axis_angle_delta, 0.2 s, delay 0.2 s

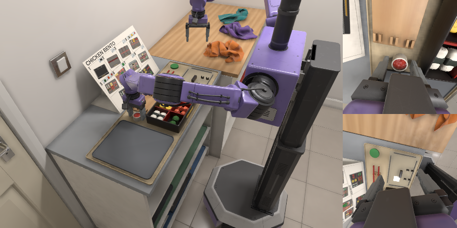R 464 -259 217, 0 0 -100, -93 -37 0, 94. L 583 225 29, 0 0 -100, -100 1 0, 60. Base. Camera 34 916 850, 34 -64 -69, -90 -43 -4

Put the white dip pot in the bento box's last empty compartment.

right position: 0.0 0.0 0.0
left position: 0.0 0.0 -0.1; gripper: 3.8
base: 0.0 0.0 0.0
